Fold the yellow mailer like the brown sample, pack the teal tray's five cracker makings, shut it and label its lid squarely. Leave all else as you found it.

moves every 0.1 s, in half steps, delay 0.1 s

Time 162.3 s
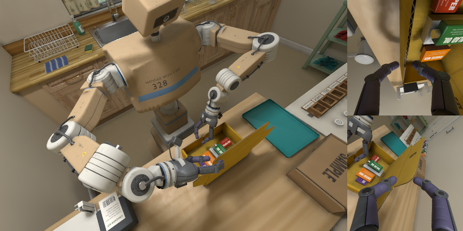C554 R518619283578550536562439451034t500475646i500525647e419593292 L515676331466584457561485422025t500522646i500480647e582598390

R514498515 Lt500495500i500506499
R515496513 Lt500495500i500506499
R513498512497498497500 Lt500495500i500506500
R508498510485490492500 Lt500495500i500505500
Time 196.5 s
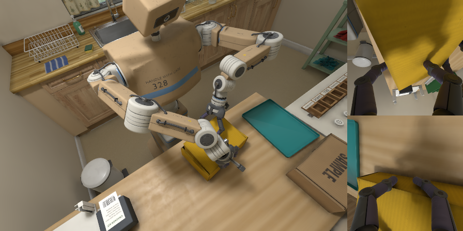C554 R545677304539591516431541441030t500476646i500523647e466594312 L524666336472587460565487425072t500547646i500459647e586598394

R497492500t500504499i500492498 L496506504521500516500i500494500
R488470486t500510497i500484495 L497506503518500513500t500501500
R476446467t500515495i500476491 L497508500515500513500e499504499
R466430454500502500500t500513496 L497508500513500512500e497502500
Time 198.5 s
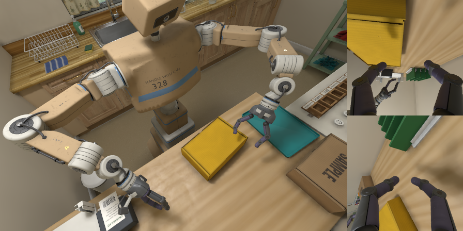C554 R471659256562567460431571512024t500479646i500520646e380594301 L563656319455575452575503433080t500549646i500452647e595599408

R407498454501534472500 L557496479489492503500
R407498454501534472500 L532496488
R411500455500534473500 L510498498
R421500462500530476500 L500498503499500499500
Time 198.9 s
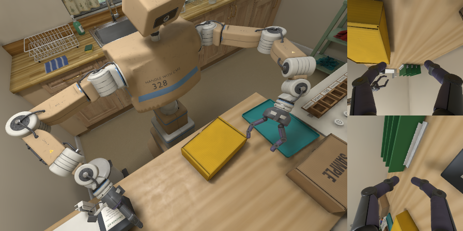C554 R448659244562553442456585530024t500480646i500520646e361604316 L574655314455571446577501436080t500549646i500452647e596601408

R438498471499524480500
R468496485499514489500
hold
R500496503
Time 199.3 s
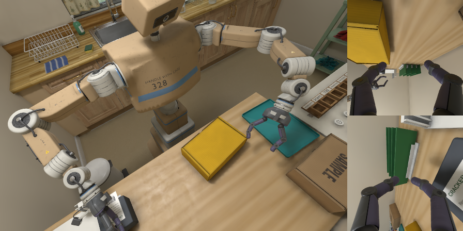C554 R440659239560547435468588535024t500480646i500520646e358606320 L573655314455571446577500436080t500549646i500452647e596601408

L500498503
B499500499
B492503493
B478508483
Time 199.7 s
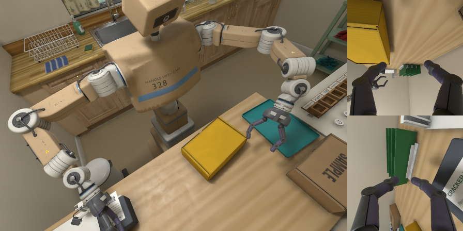C554 R438660240559547435468588535024t500480646i500520646e356606322 L572656314455571446577500436080t500549646i500452647e595601408

B464513472
R498490511 B455516464
B452517461
B453517463
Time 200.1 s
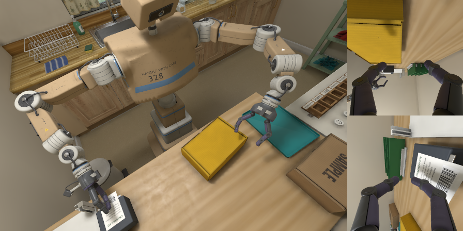C554 R417658264553547429472588537024t500480646i500520646e344606353 L558655324450571451570500428080t500549646i500452647e591601415

B461514469
B474509479
hold
hold
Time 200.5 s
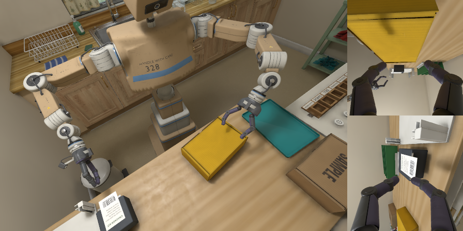C554 R404658280548547426474588539024t500480646i500520646e338606372 L549655331447571454565500424080t500549646i500452647e587601418

hold
hold
hold
hold
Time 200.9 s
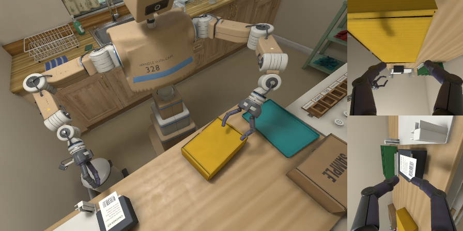C554 R405659279548547426474588540024t500480646i500520646e338606372 L549656329447571454565500424080t500549646i500452647e587601418

hold
hold
hold
hold
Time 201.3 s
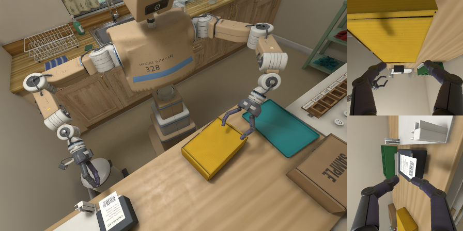C554 R405659279548547426474588540024t500480646i500520646e338606372 L550655330447571454565500424080t500549646i500452647e587601418

R505520497
R514548488
R519560482
R520556481
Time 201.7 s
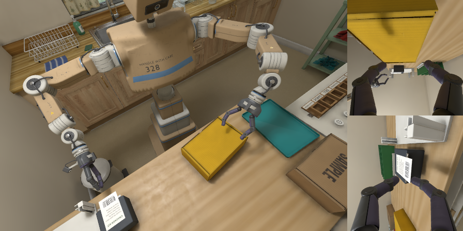C554 R407668276548547426474588540024t500480646i500520646e342606366 L550655330447571454565500424080t500549646i500452647e587601418

R521536476e533516460
R523516472
R523506472
R521498473
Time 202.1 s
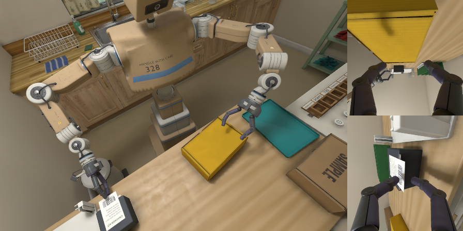C554 R411674270548547426474588540024t500480646i500520646e347609360 L550655330447571454565500424080t500549646i500452647e587601418

R513496485
hold
hold
hold
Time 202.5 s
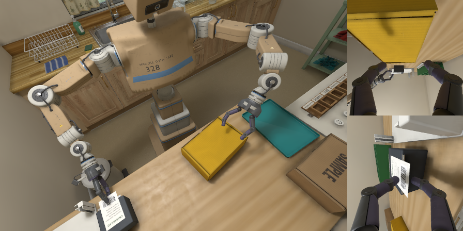C554 R413674267548547426474588540024t500480646i500520646e350609356 L550655330447571454565500424080t500549646i500452647e587601419

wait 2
R503496503
hold
R503496503
hold
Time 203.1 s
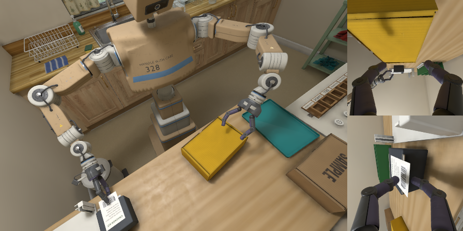C554 R414674267548547426474588540024t500480646i500520646e350609356 L550655330447571454565500424080t500549646i500452647e587601419

hold
Rt500504500i500496500 L499498504t500495500i500505500
L497498506499502501500t500488500i500512500
Rt500504500 Li500512500
Rt500504500i500496500 Lt500489500i500512500
Rt500504500i500496500 Lt500489500i500512500
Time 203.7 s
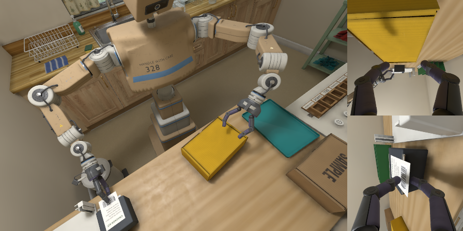C554 R414674267548547426474588540017t500483646i500517646e350609356 L549655330446570454564500423062t500539646i500461647e588601419

Rt500504500 Lt500489500i500512500
Rt500504500i500496500 Lt500488500i500512500
Rt500504500i500496500 Lt500498500i500504499
Rt500504500i500496500 Lt500493498i500512497
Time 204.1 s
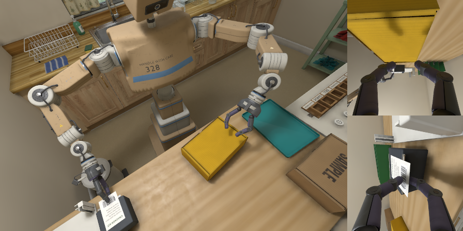C554 R414674267548547426474588540007t500489646i500512646e350609356 L549655330446570454564500423032t500524646i500476647e588601419

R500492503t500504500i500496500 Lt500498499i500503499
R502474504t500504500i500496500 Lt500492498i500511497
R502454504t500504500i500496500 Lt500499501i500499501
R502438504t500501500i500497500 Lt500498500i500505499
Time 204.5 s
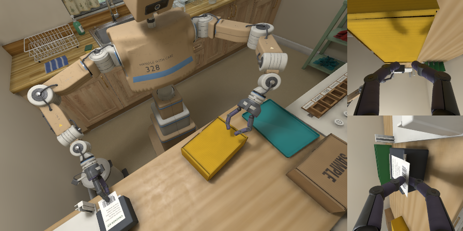C554 R414672267548547426474588540000t500493646i500509647e349609357 L549655330446570454564500424022t500521645i500482645e588601419

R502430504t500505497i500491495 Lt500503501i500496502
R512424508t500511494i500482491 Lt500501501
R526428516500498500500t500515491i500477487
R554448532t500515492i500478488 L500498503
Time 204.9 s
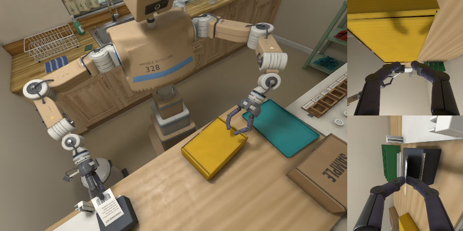C554 R415656268548547426474588539000t500494645i500507646e346604360 L549655330446570454564500423023t500521646i500482646e588601419

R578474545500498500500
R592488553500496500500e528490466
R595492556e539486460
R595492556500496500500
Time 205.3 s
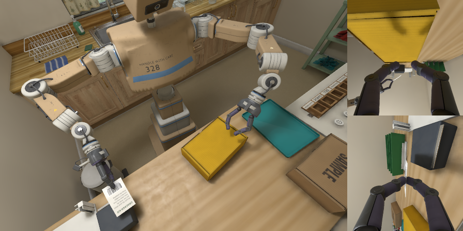C554 R430651276549547427474588539000t500495645i500507646e348603357 L549655330446570454564500424024t500521646i500481646e588601419

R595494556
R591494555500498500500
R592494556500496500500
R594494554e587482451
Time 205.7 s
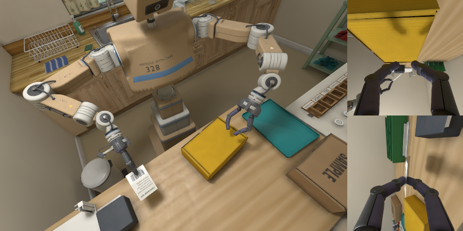C554 R450651288551547428473588538000t500495645i500507646e359601348 L549655330446570454564500424024t500521646i500481646e588601419

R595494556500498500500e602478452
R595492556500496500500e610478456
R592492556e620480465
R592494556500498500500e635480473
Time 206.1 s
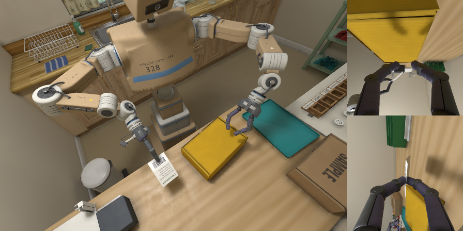C554 R471650299553547429472588537000t500495645i500507646e379597338 L549656330446570454564500424024t500521646i500481646e588601419

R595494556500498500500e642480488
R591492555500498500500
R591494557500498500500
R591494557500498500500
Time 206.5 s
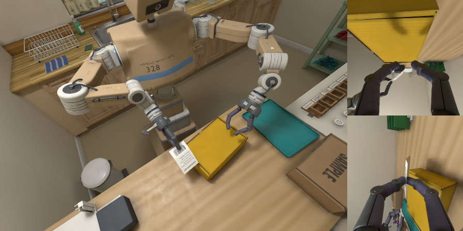C554 R491649311555546430471589536000t500495645i500507646e408593335 L549655330446570454564500424024t500521646i500481646e588601419

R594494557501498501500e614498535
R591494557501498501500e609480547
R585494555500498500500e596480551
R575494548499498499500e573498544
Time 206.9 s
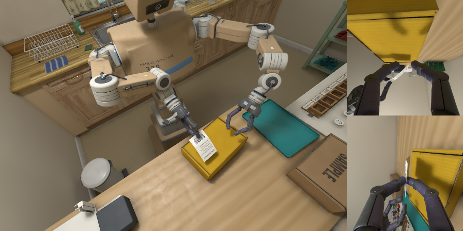C554 R514648324556547432470588536000t500495645i500507646e439590345 L550655330446570454564500423024t500521646i500481646e588601419

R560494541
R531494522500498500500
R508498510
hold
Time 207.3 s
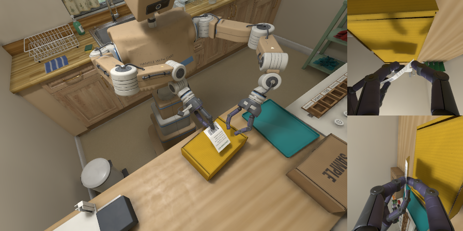C554 R526648330556547432470588536000t500495645i500507646e447591350 L550655330446570454564500423024t500521646i500481646e588601419

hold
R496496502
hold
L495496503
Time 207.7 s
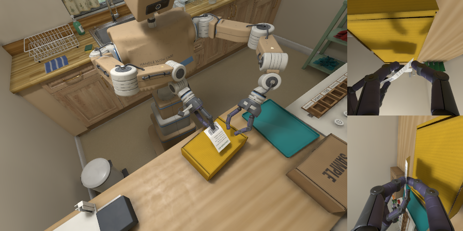C554 R526648330556547432470588536000t500495645i500507646e447591350 L550655330446570454564500423024t500521646i500481646e588601419

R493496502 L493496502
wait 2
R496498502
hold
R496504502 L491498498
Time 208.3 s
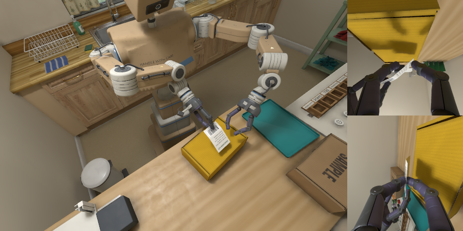C554 R525648330557547432470588536000t500495645i500507646e446591350 L549655330446570454564500424024t500521646i500481646e588601419

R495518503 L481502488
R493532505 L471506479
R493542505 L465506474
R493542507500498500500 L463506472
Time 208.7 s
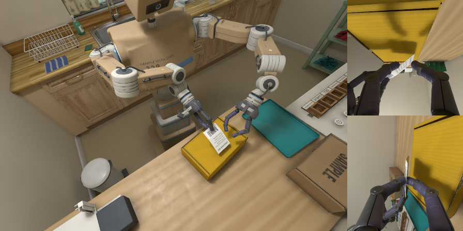C554 R525652330556547432470588536000t500495645i500507646e447593349 L546656327445570454564500423024t500521646i500481646e585601416

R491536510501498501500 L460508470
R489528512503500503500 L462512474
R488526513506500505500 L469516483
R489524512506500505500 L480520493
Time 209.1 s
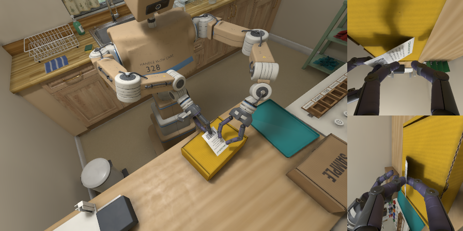C554 R523662332556549433468587537000t500495645i500507646e447599349 L537660320445570455564500423024t500521646i500481646e577603408

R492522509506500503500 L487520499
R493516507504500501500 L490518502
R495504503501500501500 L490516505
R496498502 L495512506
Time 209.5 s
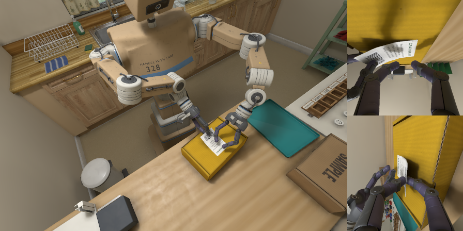C554 R522666333555553435466585540000t500495645i500507646e447601349 L535664319445570454564500423024t500521646i500481646e577606407

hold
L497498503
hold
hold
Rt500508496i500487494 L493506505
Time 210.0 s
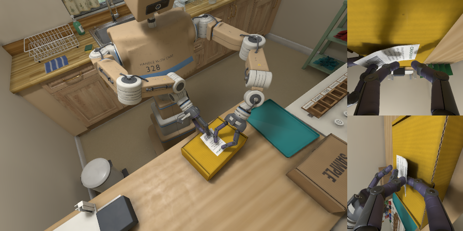C554 R522666333555553435466585540000t500495645i500507646e447601349 L535666320446570454564500424024t500521646i500481646e577607408

Rt500501500i500499500 L489514506
Rt500498500i500502500 L490516505
Rt500496500i500504500 L493514505
Rt500491500i500508500 L496514504
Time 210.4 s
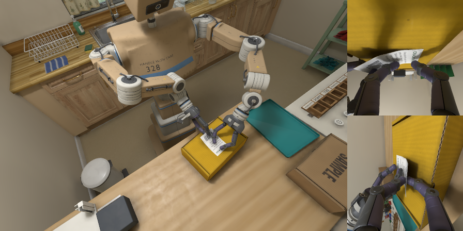C554 R522666333555553435466585540000t500494645i500509647e447601349 L534669320445570454564500423023t500521646i500481646e577609408

Rt500491501i500508500 L497512503
Ri500507499 Li500499501
hold
hold
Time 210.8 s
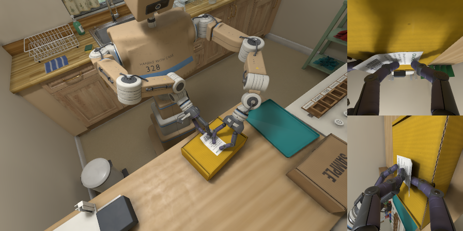C554 R522666333555553435466585540016t500485646i500517647e447601349 L534670320445570454564500423023t500520646i500480646e577610408

Rt500499500
Li500499501
Lt500501501
R493498507i500501500
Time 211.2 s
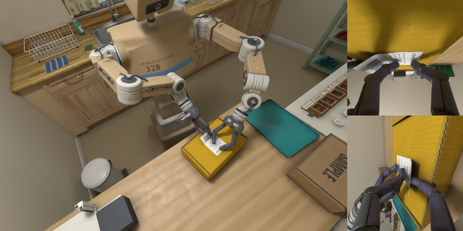C554 R522666333555553435466585540017t500484646i500517646e447601349 L534670320445570454564500423023t500520646i500480646e577610408

R491496510
R488496513 Lt500502501
R487496515
R487496515i500499499 Lt500503501
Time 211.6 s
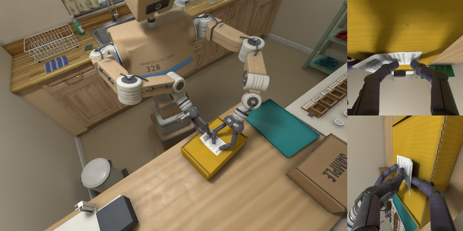C554 R522666334555553435466585540018t500484646i500519647e447601349 L534670320445570454564500423023t500519646i500479647e577610408

R487496515i500498498 Lt500504501
R478494515i500497498
R468492517i500496498e500486503 Lt500505501i500502500
R458490516e503470505
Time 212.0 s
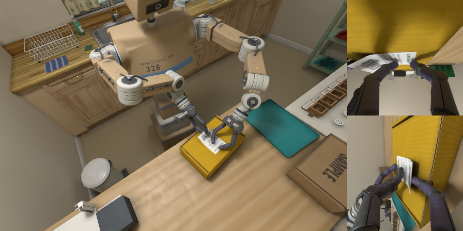C554 R518666336555552435466585540019t500484646i500520648e447601349 L533670320445570454564500423024t500518645i500478647e577610408

R453486514i500495497e502466504
R465488509i500493496e500474503 Li500508499
Re497492500 Lt500504501i500509498
R493496505i500493497 Li500509499
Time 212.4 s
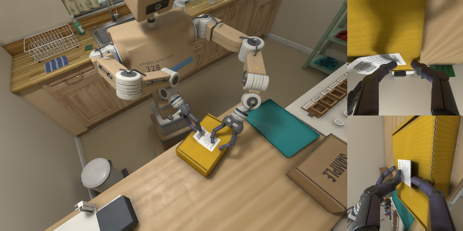C554 R512665338555552435466585540018t500484646i500518647e448596350 L533670320445569454564500423028t500520646i500476648e577610408

Ri500497499 Li500509498
Ri500501501 Lt500504502
hold
R496494499t500493500i500508501 L502506504t500505502i500499500
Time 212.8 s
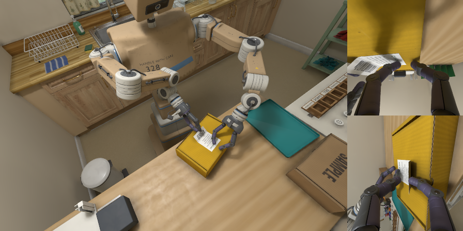C554 R512664338555553435466585540015t500484646i500515646e448596350 L533670320445570454564499423018t500519645i500484646e577610408

R482480484t500483500i500518501e481466491 L500488506i500497501
R468464466e464432486 L496472507504496498500t500506502i500496501
R456454450e439428475 L477466517501492499500t500502501
R449452440e409452458 L459476533500490500500t500497499i500498500
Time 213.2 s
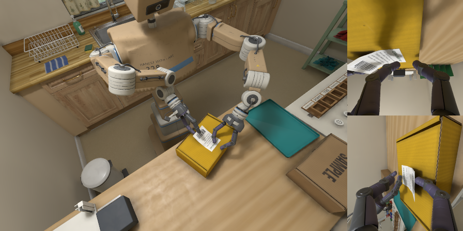C554 R508659332555553435466585540045t500468646i500530647e444589349 L533667321447571453566500425026t500524647i500482647e577608408

R447454431e384478450 L451486542500486500500
R449458422 L447494544500484500500
R452460422 L451502539500488500500
R454462426 L459510533501492501500
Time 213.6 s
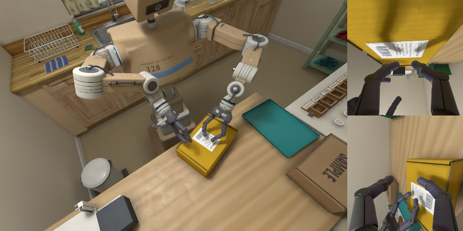C554 R497651316555553435466585540049t500467646i500533647e422581340 L523665329452571448573499432025t500521646i500480647e583611414

R460466437 L472520526
R471474452 L484524515500498500500
R483484474 L495522509
L497518506
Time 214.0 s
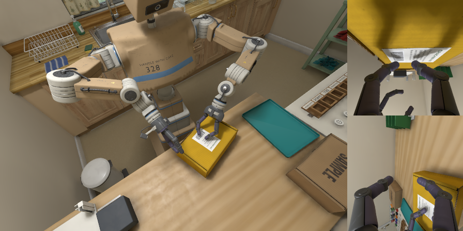C554 R489644303555553435466585540050t500467646i500533647e402580337 L518670333454571447576500435025t500521646i500480647e583615415

L500510503
hold
hold
hold
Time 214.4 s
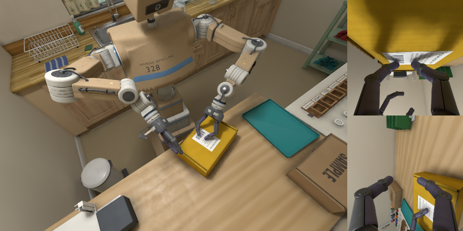C554 R489644303555553435466585540050t500467646i500533647e401580337 L518670333454570446576499435024t500520646i500480647e583616415

hold
hold
R500500503
R503500503
hold
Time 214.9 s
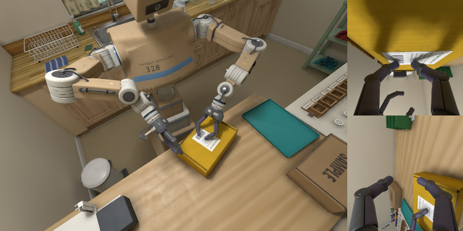C554 R489645303555553435466585540050t500467646i500533647e402581337 L518670333454570446576499435024t500520646i500480647e583616415

Lt500501501
hold
L499502504t500508501i500493500
L499480504t500517501i500487500
L502454510t500519501
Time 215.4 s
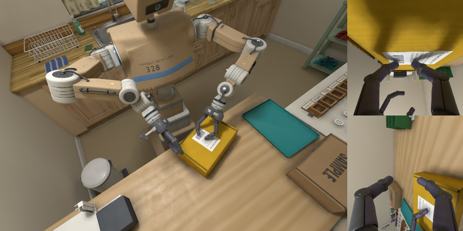C554 R490645303555553435466585540050t500467646i500533647e402581337 L518669334454571446576499434035t500527646i500475647e583615415

L514436529t500510500e521458516
L528436552t500500499
L539444570
L547450580t500497500
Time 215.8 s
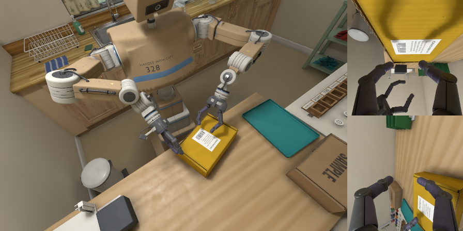C554 R489645303555553435466585540050t500467646i500533647e402581337 L522658341454571446576500435052t500536646i500468647e588608419

L548454584
L547456582t500499500
L542460573
L531468558
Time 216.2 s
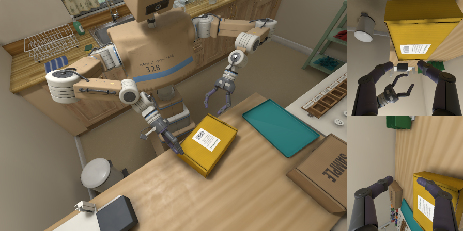C554 R490645303555553435466585540050t500467646i500533647e402581337 L533648358454570446576499435050t500534646i500467647e598604436

L516480533
L503492511
hold
hold
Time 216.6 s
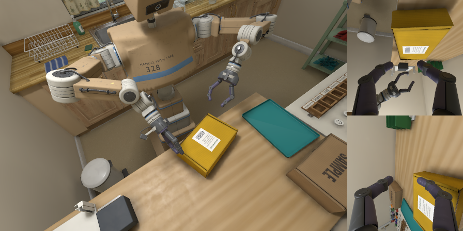C554 R490645303555553435466585540050t500467646i500533647e402581337 L536645364454571446576500435050t500534646i500467647e601602445

L472514510502496491500
L444530520503492481500
L426542525504488474500
L416550527504486471500e428462368
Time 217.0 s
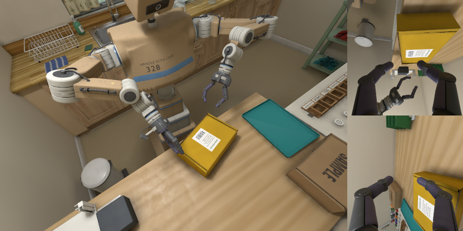C554 R490645303555553435466585540050t500467646i500533647e402581337 L529650367462575446578494438050t500534646i500467647e599601439

R496498502 L411552527504484471500e384428348
L418552526504486471500e349412357
L439560517503490479500e351438393
L461568508501492487500e392484432
